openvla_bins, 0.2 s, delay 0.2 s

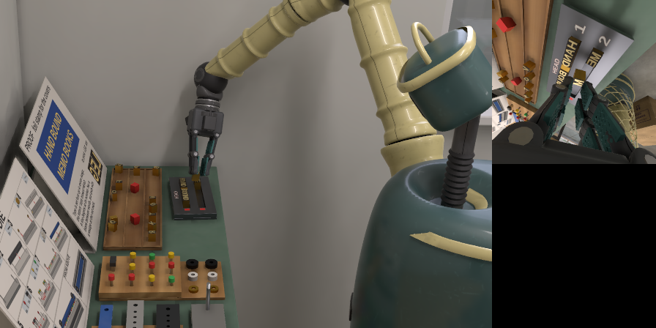R -118 10 2071, -12 99 -8, 94 14 30, 16. Base. Camera 997, 5 -90 -43

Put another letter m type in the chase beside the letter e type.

128 128 128 128 128 128 0 128 128 128
